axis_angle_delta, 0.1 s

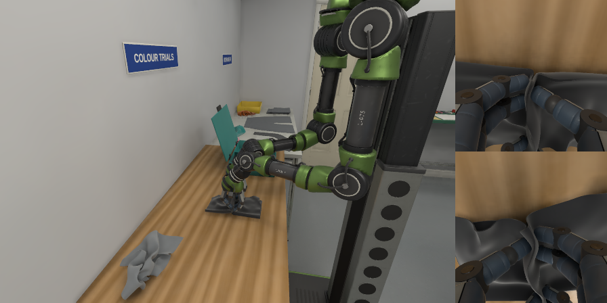R 444 -35 894, 0 6 -100, -100 1 0, 1, tips 0 -7 142, 12 11 144, -12 10 144. L 439 58 892, 0 -5 -100, 100 -1 0, 0, tips 0 8 142, 12 -11 145, -12 -9 144. Base. Camera 290 879 1494, 19 -90 -38, -98 -20 0

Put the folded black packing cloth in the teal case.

right position: -0.2 0.0 1.9; rotation: -0.33 0.87 0.38 0.1; gripper: 0.0; thumb: 0.0 1.3 -0.6; index: 0.0 -1.1 -0.4; middle: 0.0 -1.0 -0.4
left position: -0.1 0.0 1.9; gripper: 0.0; thumb: 0.0 -1.3 -0.6; index: 0.0 1.1 -0.4; middle: 0.0 1.1 -0.5
base: 0.0 0.0 0.0
